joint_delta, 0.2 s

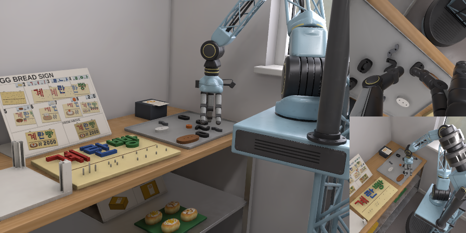R joints 66 36 45 124 -43 37 -113, 521 -256 83, 0 -1 -100, -54 84 0, 17, tips 0 -22 176, 30 120 161, 0 19 178, -30 122 159. Torso joints 530. Camera -266 1140 490, 55 -80 -25, -82 -58 3

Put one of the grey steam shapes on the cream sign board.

R533504478492506492498502t500500501i500504496m500501501r500502497
